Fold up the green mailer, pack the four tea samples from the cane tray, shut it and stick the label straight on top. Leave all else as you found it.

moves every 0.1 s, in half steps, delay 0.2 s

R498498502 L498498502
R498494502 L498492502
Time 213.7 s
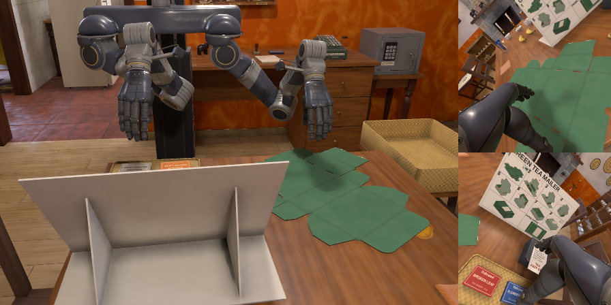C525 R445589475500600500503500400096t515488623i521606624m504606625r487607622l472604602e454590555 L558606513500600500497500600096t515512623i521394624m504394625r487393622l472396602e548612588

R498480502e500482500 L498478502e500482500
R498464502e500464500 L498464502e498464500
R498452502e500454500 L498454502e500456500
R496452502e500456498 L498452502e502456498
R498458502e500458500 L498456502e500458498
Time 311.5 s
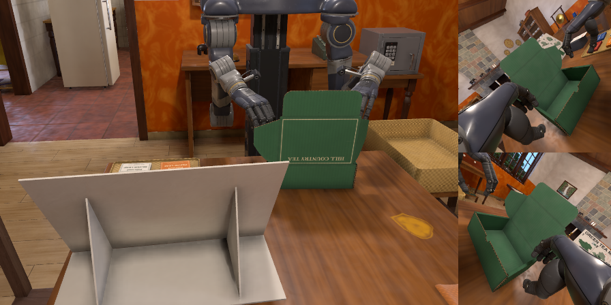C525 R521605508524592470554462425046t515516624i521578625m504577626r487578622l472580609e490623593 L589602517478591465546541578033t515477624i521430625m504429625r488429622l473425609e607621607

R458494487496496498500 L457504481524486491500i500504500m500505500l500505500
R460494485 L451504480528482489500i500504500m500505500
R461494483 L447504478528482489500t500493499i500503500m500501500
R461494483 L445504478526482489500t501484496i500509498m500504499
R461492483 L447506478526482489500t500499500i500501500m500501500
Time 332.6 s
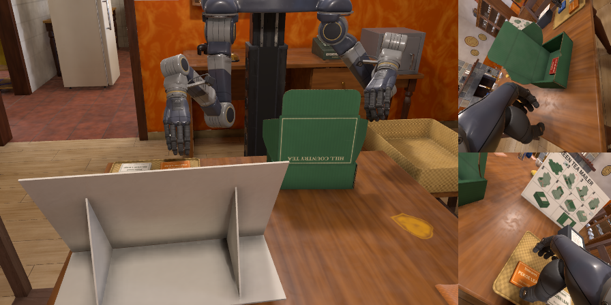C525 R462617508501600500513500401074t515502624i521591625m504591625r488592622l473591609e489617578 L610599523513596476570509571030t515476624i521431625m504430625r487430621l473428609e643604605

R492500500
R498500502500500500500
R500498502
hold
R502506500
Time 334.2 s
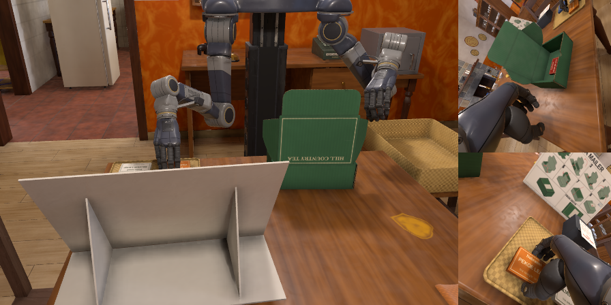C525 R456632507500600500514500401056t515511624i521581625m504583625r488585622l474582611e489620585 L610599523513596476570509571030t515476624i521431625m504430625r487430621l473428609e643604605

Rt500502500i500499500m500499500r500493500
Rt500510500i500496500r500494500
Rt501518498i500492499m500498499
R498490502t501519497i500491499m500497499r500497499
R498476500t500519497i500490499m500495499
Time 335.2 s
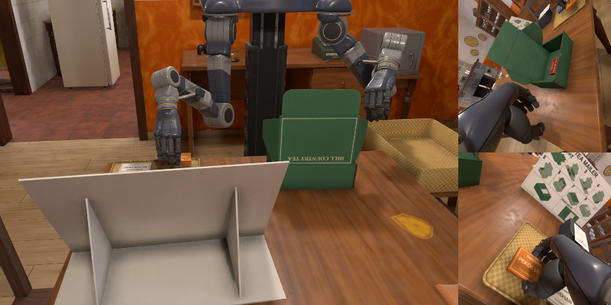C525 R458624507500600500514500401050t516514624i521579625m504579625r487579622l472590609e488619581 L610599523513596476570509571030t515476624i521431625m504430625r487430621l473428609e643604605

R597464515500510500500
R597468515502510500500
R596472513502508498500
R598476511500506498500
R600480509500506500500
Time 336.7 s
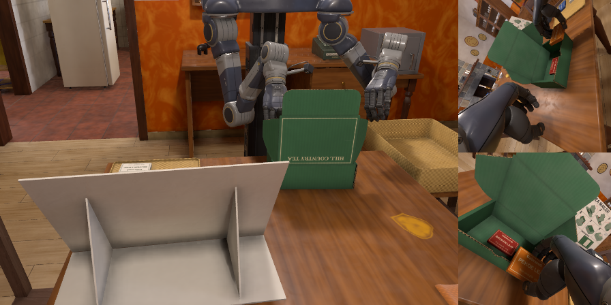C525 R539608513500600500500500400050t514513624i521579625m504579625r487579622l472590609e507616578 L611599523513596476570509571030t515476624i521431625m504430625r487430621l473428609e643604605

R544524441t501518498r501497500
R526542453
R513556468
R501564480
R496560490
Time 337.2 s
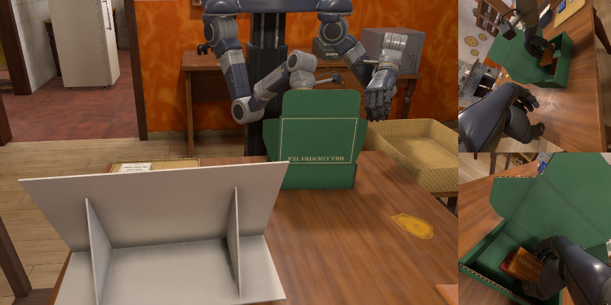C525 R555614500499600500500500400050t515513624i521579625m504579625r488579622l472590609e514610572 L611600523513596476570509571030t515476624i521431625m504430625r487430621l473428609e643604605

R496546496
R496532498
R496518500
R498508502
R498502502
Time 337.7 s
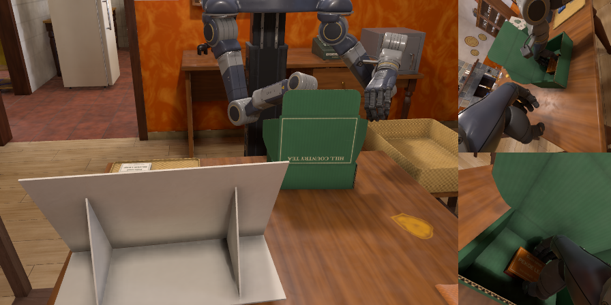C525 R556628496500600500500500400050t515513624i521579625m504579625r488579622l472590609e511614576 L611599523513596476570509571030t515476624i521431625m504430625r487430621l473428609e643604605

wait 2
Rt500509499i500495499m500498499r500498500
Rt499500500i500499500m500499500r500499500
Rt500499500i500502500m500502500r500502500l500501499
Rt500498500i500503500m500503500r500503500l500503499
Rt500497500i500504500m500504500r500504500l500505498
Rt500494500i500506500m500506500r500507500l499507497
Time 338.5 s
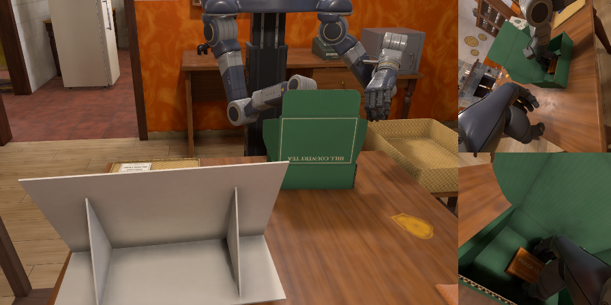C525 R556629496500600500500500400054t515511624i521580625m504581625r488580622l473589609e510614576 L611599523513596476570509571030t515476624i521431625m504430625r487430621l473428609e643604605

Rt500496500l500503499
Rl500501500
Rl500499501
Rl500496501
hold
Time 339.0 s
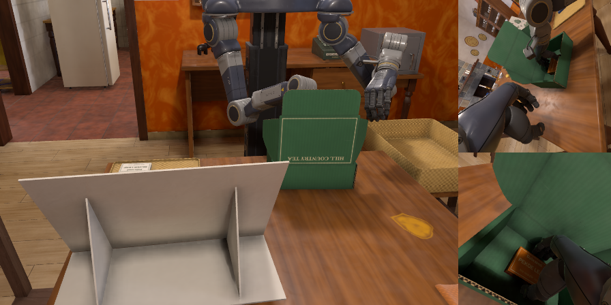C525 R556629496500600500500500400065t515506624i521587625m504587625r488588622l473594608e510614576 L611599523513596476570509571030t515476624i521431625m504430625r487430621l473428609e643604605

hold
R498488502
R498468502
R498444506
R498420514
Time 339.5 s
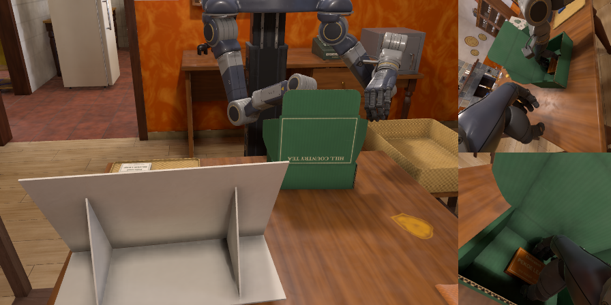C525 R556628496500600500500500400066t515506624i521587625m504587625r488588622l474586610e510614576 L611599523513596476570509571030t515476624i521431625m504430625r487430621l473428609e643604605

R489418532t500496500i500505500m500504500r500504500l499506498
R472440555
R452466566i500503500l499506498
R434484566
R416496551
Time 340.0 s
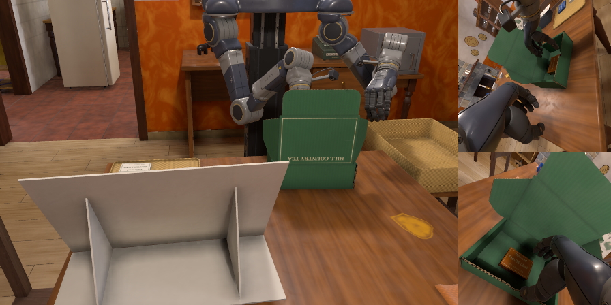C525 R552610505500600499500499400073t514503624i521591625m504590625r488591622l473589609e513611573 L611600523513596476570509571030t515476624i521431625m504430625r487430621l473428609e643604605

R401502527
R394504507
R390504500
R390502496
R392502492
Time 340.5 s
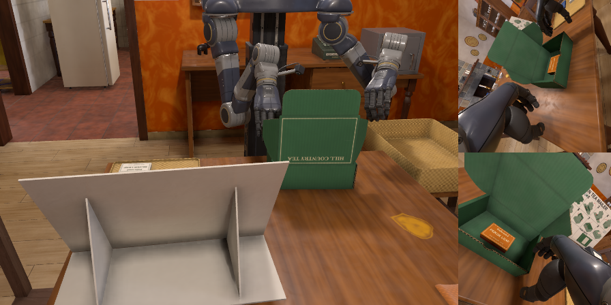C525 R527609514500600500500500400073t514502624i521591625m504591625r488592622l473591609e503618581 L611599523513596476570509571030t515476624i521431625m504430625r487430621l473428609e643604605

R393504485
R393506479500498502500
R395510473500496502500
R399510465500496500500
R399510463500496500500
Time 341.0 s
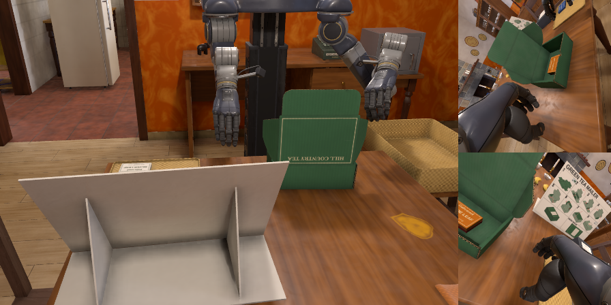C525 R497611509500600500502500400073t514502624i521591625m504591625r488592622l473591609e496619583 L611599523513596476570509571030t515476624i521431625m504430625r487430621l473428609e643604605

R399508461498496500500
R399508461498496500500e483482459
R399510463500496500500
R401510463498496502500
R399508461498496502500
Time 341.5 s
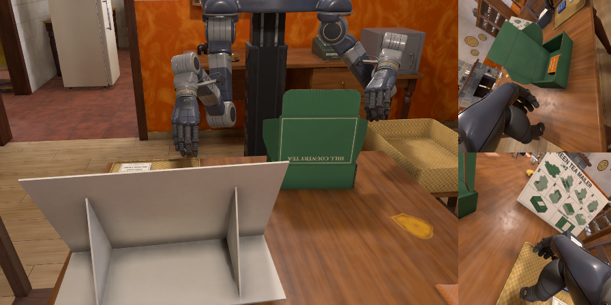C525 R469613498501600500506500400073t514502624i521591625m504591625r488592622l473591609e491615573 L611599523513596476570509571030t515476624i521431625m504430625r487430621l473428609e643604605

R399508461498496500500
R401510463500496500500
R407510465500496502500
R415506469498496502500
R435504476
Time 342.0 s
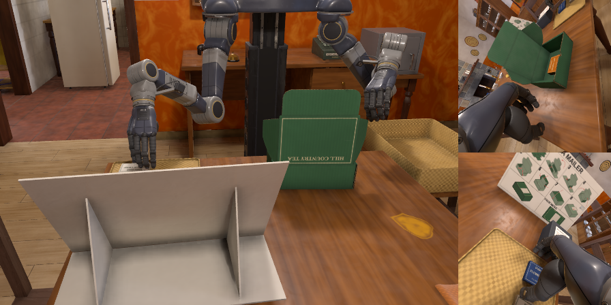C525 R441617487501600501511501401073t514502624i521591625m504591625r488592622l473591609e479607561 L610599523513596476570509571030t515476624i521431625m504430625r487430621l473428609e643604605

R458502485
R480500493
R494500498
hold
hold
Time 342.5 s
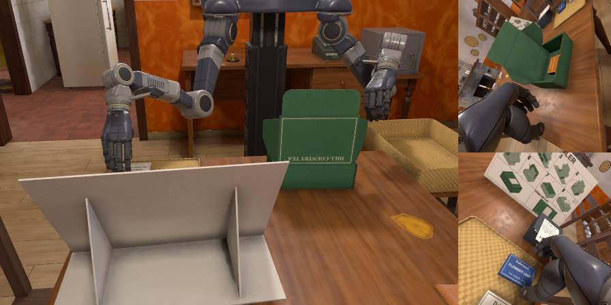C525 R428618482500600500512500401073t514502624i521591625m504591625r488592622l473591609e470600555 L610599523513596476570509571030t515476624i521431625m504430625r487430621l473428609e643604605

hold
R502498502500498500500
R502500502
R500512500
R502526500
R502542500
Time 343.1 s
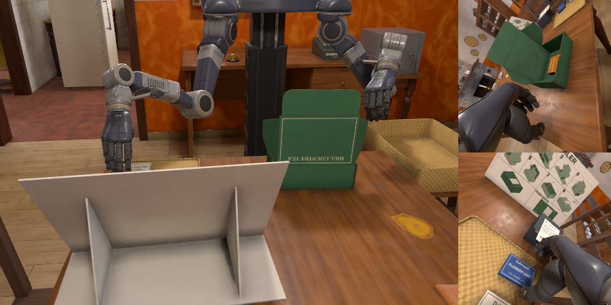C525 R428618482500600500513500401073t514502624i521591625m504591625r488592622l473591609e470600555 L610599523513596476570509571030t515476624i521431625m504430625r487430621l473428609e643604605

R504554502t501504500i500496500m500496500r500497500l500496501
R502548502t501505500i500495500m500495500l500495501
R500534502t500505500i500495500m500495500r500496500l499497500
R500518502t500505500i500495500m500495500r500496500l499501499
R502508502t500505500i500495500m500495500r500496500l499503498
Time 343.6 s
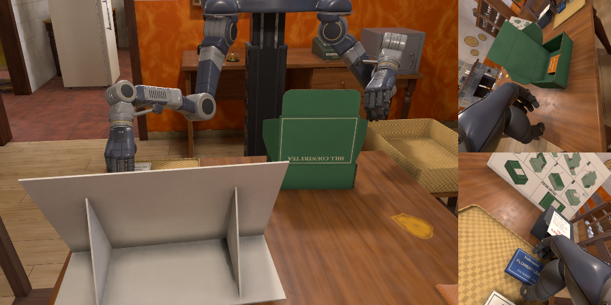C525 R429630481500600500513500401066t515506624i521587625m504587625r488589622l474584611e472603559 L610599523513596476570509571030t515476624i521431625m504430625r487430621l473428609e643604605

Rt500504500i500495500m500495500r500496500l499503498
Rt500504500i500495500m500495500r500496500l499508498
R500498502t500504500i500495500m500495500r500496500
Rt500499500i500499500m499500500r499495500
Rt500507500i500498500m500499500r499493500
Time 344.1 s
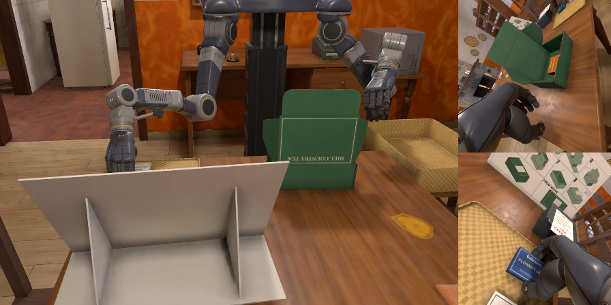C525 R429632481500600500513500401054t515511624i521580625m504580625r488583622l473586610e472604560 L610599523513596476570509571030t515476624i521431625m504430625r487430621l473428609e643604605

Rt501514498i500495499m500498499
Rt501519498i499492499m500496499r500497499
Rm500496499r501497499
Rt499518498i500490499m500494499l500499500
R502498502i500489499
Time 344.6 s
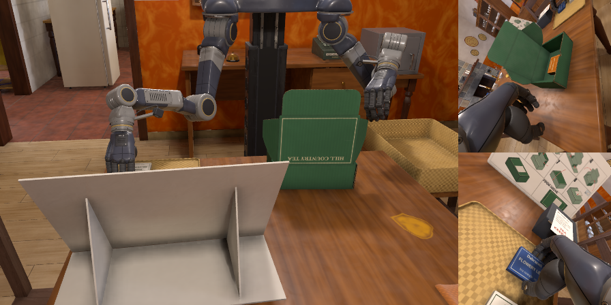C525 R429632482500600500513500401051t516513624i521580625m504579625r487579622l472590609e472604560 L610599523513596476570509571030t515476624i521431625m504430625r487430621l473428609e643604605

hold
Ri500490499l500499500
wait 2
R500482500l500498500
R502464502
R510448510
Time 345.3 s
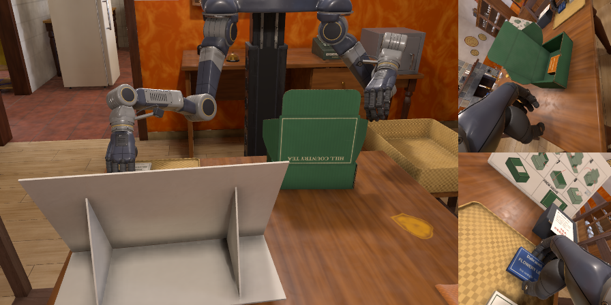C525 R429632482500600500513500401050t515513625i521579625m504579625r488578622l472588609e472604560 L610599523513596476570509571030t515476624i521431625m504430625r487430621l473428609e643604605

R523440521500502500500
R545446539500504500500l500499500
R566462554500506500500
R574470562500508498500
R576472566502508498500
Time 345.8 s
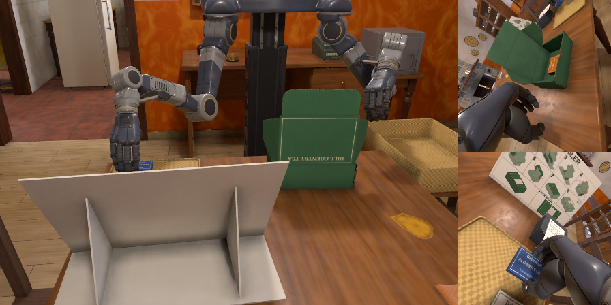C525 R434619486500600500511500401050t515513625i521579625m504579625r488578622l472586609e475605560 L610599523513596476570508571030t515476624i521431625m504430625r487430621l473428609e643604605

R578474566502508498500l500499500
R580474563502506498500
R580476557502506500500
R584480549502506500500
R589484539t499518497l500499500
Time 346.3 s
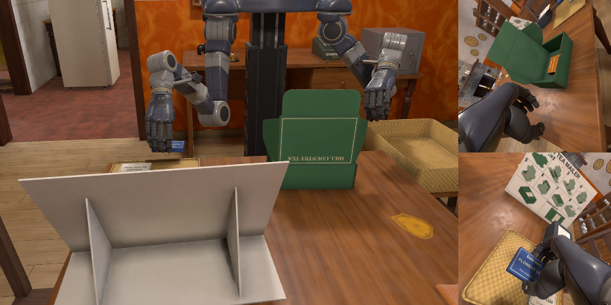C525 R456612503500600499504499400050t515513625i521579625m504579625r488578622l472584609e485614571 L610599523513596476570508571030t515476624i521431625m504430625r487430621l473428609e643604605

R593488529500502498500
R599494517
R600498509
R602500505
R602500503
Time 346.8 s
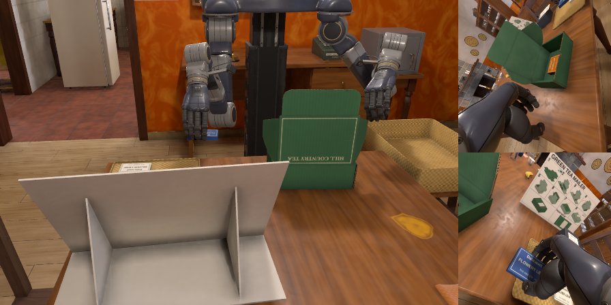C525 R481608512500600499500499400050t515513624i521579625m504579625r488579622l472583609e492618581 L611599523513596476570509571030t515476624i521431625m504430625r487430621l473428609e643604605

R602500503e528498501
R602498503
R602498503
R600498503
R602500505
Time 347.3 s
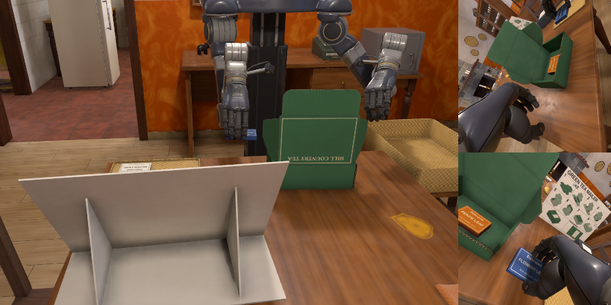C525 R510608513500600500501500400050t515513624i521579625m504579625r488579622l472583609e499619583 L611599523513596476570509571030t515476624i521431625m504430625r487430621l473428609e643604605

R602500503
R598500497
R592500485500500498500
R581504463
R566508446
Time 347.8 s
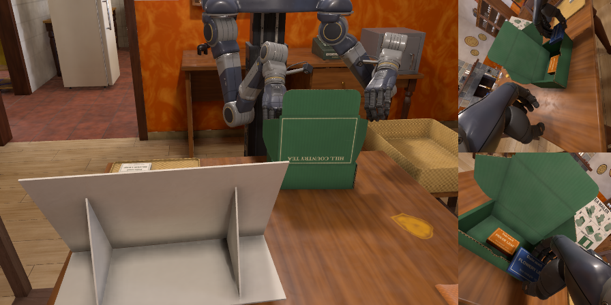C525 R538608513500600500500500400050t515513624i521579625m504579625r488579622l472583609e507616579 L611599523513596476570509571030t515476624i521431625m504430625r487430621l473428609e643604605

R546522442
R530536449
R515550464
R503558478
R496552488
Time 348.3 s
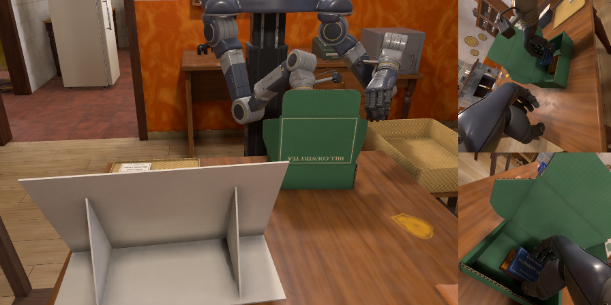C525 R555613500500600500500500400050t515513624i521579625m504579625r488579622l472583609e514610572 L611600523513596476570509571030t515476624i521431625m504430625r487430621l473428609e643604605

R494538494
R496524500
R498512502
R498504502
R498500500500500500500
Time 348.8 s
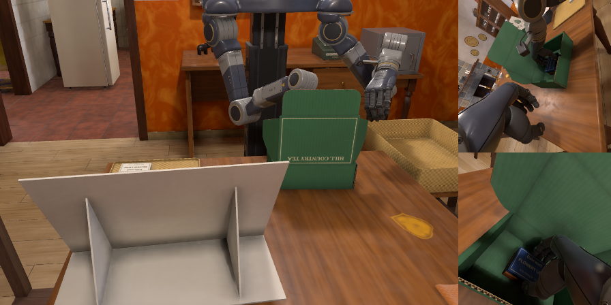C525 R556625496500600500501500400050t515513624i521579625m504579625r488579622l472583609e512613575 L611599523513596476570509571030t515476624i521431625m504430625r487430621l473428609e643604605

hold
hold
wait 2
R496498502
hold
hold
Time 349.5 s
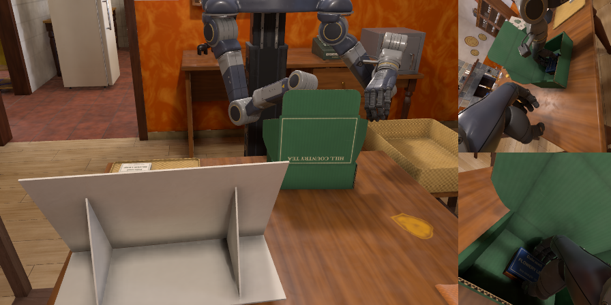C525 R556626496500600500500500400050t515513624i521579625m504579625r488579622l472583609e511613575 L611599523513596476570509571030t515476624i521431625m504430625r487430621l473428609e643604605

hold
Rt500509499i500495500m500498500r500499500
Rt499500500i500499500m500499500r500499500
Rt500499500i500501500m500501500r500502500l500502500
Rt500498500i500503500m500503500r500503500l500503500
Rt500497500i500504500m500504500r500504500l500503500
Rt500494500i500507500m500507500r500508500l500505500
Rt500496500
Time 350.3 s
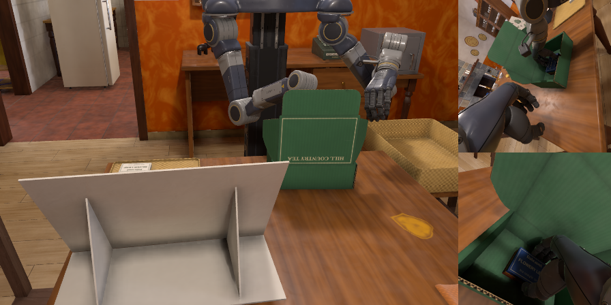C525 R556626496500600500500500400056t515510624i521581626m504581625r487581622l472586609e511613575 L611599523513596476570509571030t515476624i521431625m504430625r487430621l473428609e643604605

Rr500504500
hold
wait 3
R498490502
R498476502
R496452510
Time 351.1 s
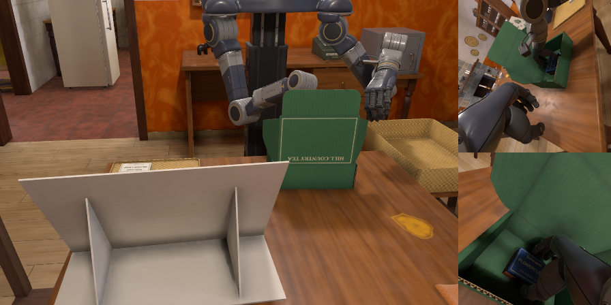C525 R556626496500600500500500400066t515506624i521587626m504587625r487588622l472590609e511613575 L611599523513596476570509571030t515476624i521431625m504430625r487430621l473428609e643604605

R497426520
R485426538t500496500i500504500m500504500r500504500l500503499
R466452559
R448476568
R432490562
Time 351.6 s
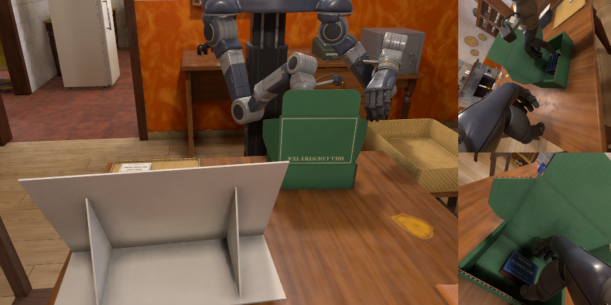C525 R555612501501600500500500400068t515505624i521588626m504588625r487589622l472591609e514611572 L611599523513596476570509571030t515476624i521431625m504430625r487430621l473428609e643604605

R415498545
R403502521
R396502505
R394502499
R394504497
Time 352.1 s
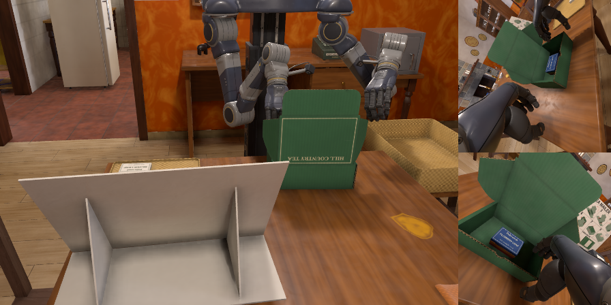C525 R535609514501600499500499400074t515502624i521591626m504591625r487592622l472593608e505617580 L611599524513596476570509571030t515476624i521431625m504430625r487430621l473428609e643604605

R394504497
R396504495
R396506493
R396508493
R396510493500498502500
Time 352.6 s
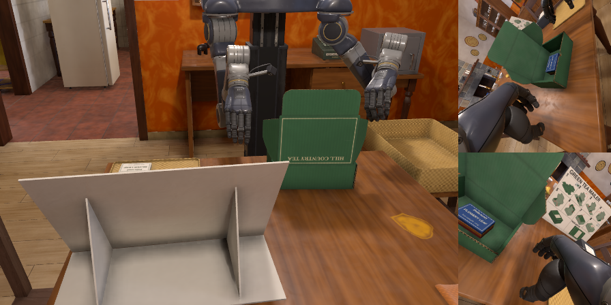C525 R509609513501600500501500400074t515502624i521591626m504591625r487592622l472593608e497619584 L611599523513596476570509571030t515476624i521431625m504430625r487430621l473428609e643604605

R396510491
R396510491
R396510491
R396510491500498500500
R396508491
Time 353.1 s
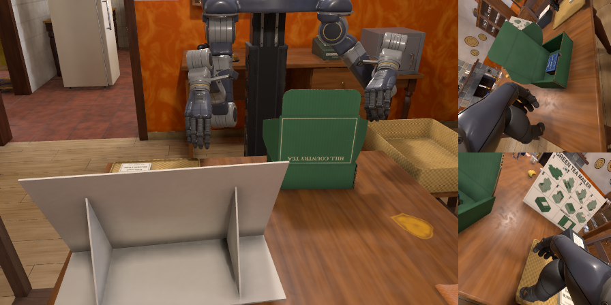C525 R477613510500600500502500400074t515502624i521591626m504591625r487592622l472593608e492619582 L611599523513596476570509571030t515476624i521431625m504430625r487430621l473428609e643604605

R396510491
R396510491
R398510491498498500500
R404508493
R416506493
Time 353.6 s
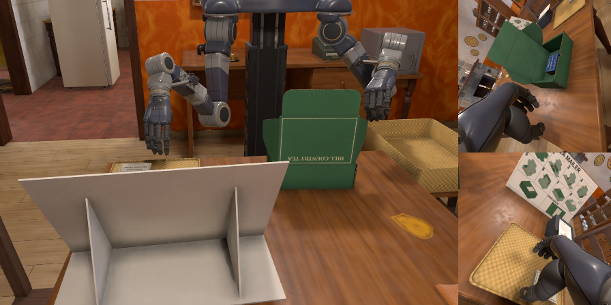C525 R448616507501600501503501400074t515502624i521591626m504591625r487592622l472593608e483615573 L610599523513596476570509571030t515476624i521431625m504430625r487430621l473428609e643604605

R434504496
R458504499500500502500
R478500499
hold
hold
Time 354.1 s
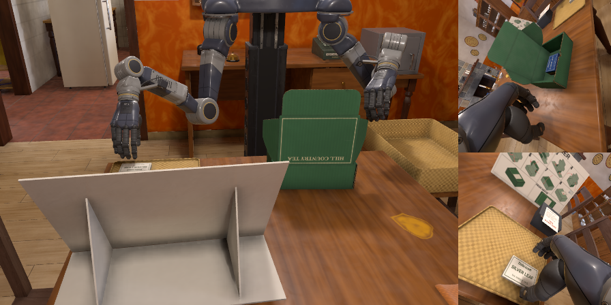C525 R428618505501600500504500400074t515502624i521591626m504591625r487592622l472593608e474610566 L610599523513596476570509571030t515476624i521431625m504430625r487430621l473428609e643604605

hold
R500500502
hold
R502500502
R502500502
hold
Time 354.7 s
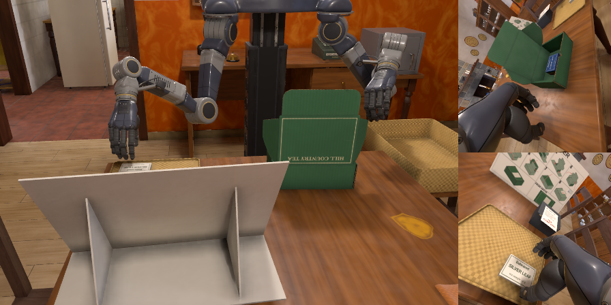C525 R426618505500600500504500400074t515502624i521591626m504591625r487592622l472593608e473609566 L610599523513596476570509571030t515476624i521431625m504430625r487430621l473428609e643604605

hold
R500514502
R502528502
R502544502
R500552500t500504500i500496500m500496500r500496500l500496501
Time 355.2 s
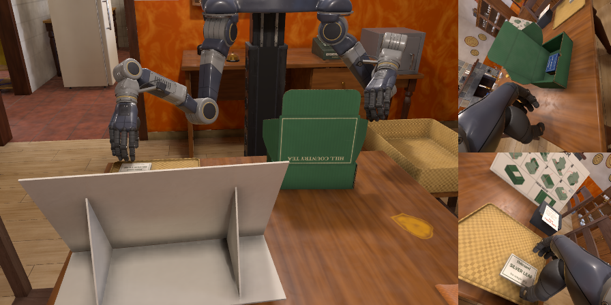C525 R427620505500600500504500400074t515502624i521591626m504591625r487592622l472593608e474610567 L610599523513596476570509571030t515476624i521431625m504430625r487430621l473428609e643604605

R500548500t500505500m500495500
R500534502i500496500m500495500r500496500l500494501
R500518502t500504500i500496500m500495500r500495500l500494500
R502508502t500504500i500495500m500495500l500495500
Rt500504500m500495500r500495500l500495500
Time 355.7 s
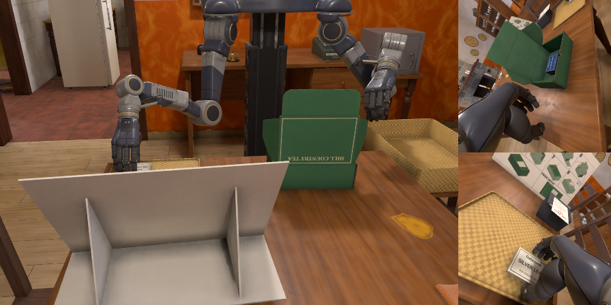C525 R427632504500600500504500400064t515507624i521587626m504586625r487587622l472587609e477613571 L610599523513596476570509571030t515476624i521431625m504430625r487430621l473428609e643604605

R500500502t500504500i500495500m500495500r500495500l500495500
Rt500504500i500495500m500495500r500495500l500495500
Rt500504500i500495500m500498500r500495500l500495500
Rt500499500i500495500m500501500r500495500l500495500
Rt500506500i500498500m500498500r500499500l500499500
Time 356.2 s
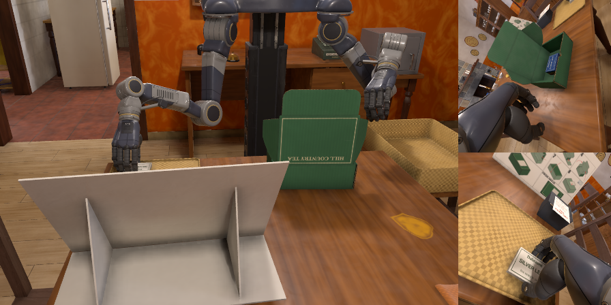C525 R427633504500600500504500400053t515511624i521580626m504579625r487580622l472578609e477614572 L610599523513596476570509571030t515476624i521431625m504430625r487430621l473428609e643604605

R500496502t501514499i500495499m501496499r500499500e506498494
R500482502t501521498i500493499m501495499r500498499
R502466500t501518498
R512448504t500519497i499490499m500494499l500498500
R526436507t500518497
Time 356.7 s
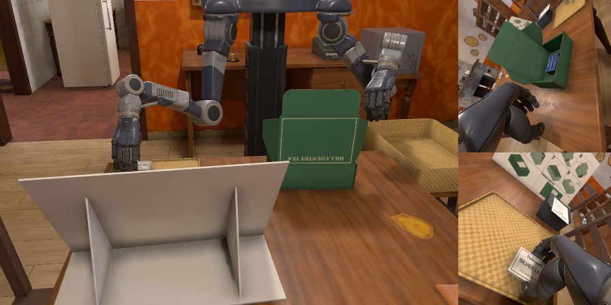C525 R427630504500600500504500400051t516513625i521579625m504579625r487579622l472576609e477613571 L610599523513596476570509571030t515476624i521431625m504430625r487430621l473428609e643604605

R554444512500502500500
R581456517
R593464521500502500500
R595466521500504500500
R597468521
